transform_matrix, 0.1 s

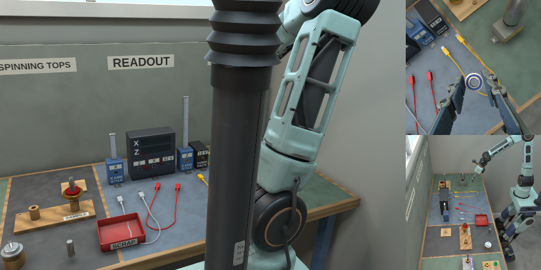R 466 -193 194, 37 -17 -91, -40 -92 0, 34. Base. Camera -342 298 621, 84 -40 -38, -42 -91 3
matrix: 0.835 -0.402 0.374 0.466 -0.367 -0.915 -0.166 -0.193 0.409 0.001 -0.912 0.194; gripper: 0.034
base: 0.000 0.000 0.000

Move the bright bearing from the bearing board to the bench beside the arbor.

matrix: 0.835 -0.402 0.375 0.466 -0.367 -0.915 -0.165 -0.193 0.409 0.000 -0.912 0.195; gripper: 0.023
base: 0.001 -0.030 -0.001
